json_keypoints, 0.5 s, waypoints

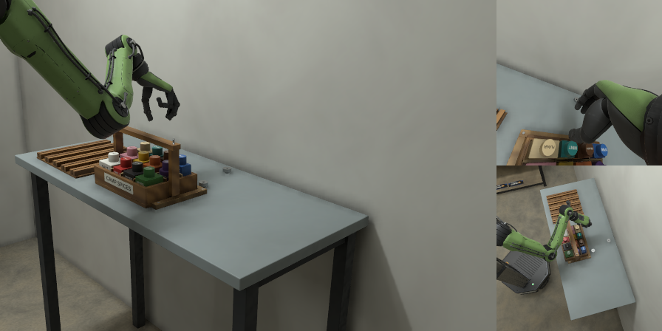R 483 -408 191, -2 -3 -100, 50 -86 2, 41, tips 15 19 125, 24 75 125, 7 75 125, -10 40 66. Base. Camera -1032 -786 557, 95 7 -32, 8 -100 4
{"arm": {"points": [485.7, -403.8, 310.7, 467.5, -381.7, 190.3, 498.1, -434.2, 191.4], "thumb": [14.7, 19.0, 124.5], "index": [23.9, 74.7, 125.5], "middle": [6.5, 75.0, 125.4], "ring": [-9.8, 40.4, 65.6]}, "base": [0.0, 0.0, 0.000]}

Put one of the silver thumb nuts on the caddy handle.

{"arm": {"points": [429.5, -528.2, 221.8, 427.4, -505.4, 100.2, 424.6, -565.7, 103.9], "thumb": [14.8, 19.4, 124.5], "index": [23.8, 74.8, 125.5], "middle": [6.5, 74.2, 125.3], "ring": [-9.8, 40.3, 64.9]}, "base": [0.1, 0.0, 0.000]}
